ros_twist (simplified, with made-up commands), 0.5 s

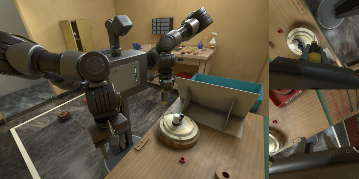R 490 -271 247, 1 0 -100, 0 -100 0, 56. L 352 114 231, 0 0 -100, -85 53 0, 29. Base. Camera 783 -356 634, -74 47 -48, 57 82 -7

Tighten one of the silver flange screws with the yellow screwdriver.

right_twist: {linear: {x: 0.000, y: 0.000, z: 0.000}, angular: {x: 0.00, y: 0.00, z: 0.00}}
right_gripper: {position: 0.056}
left_twist: {linear: {x: -0.006, y: -0.002, z: 0.000}, angular: {x: 0.00, y: 0.00, z: 2.24}}
left_gripper: {position: 0.000}
cmd_vel: {linear: {x: 0.000, y: 0.000}, angular: {z: 0.000}}
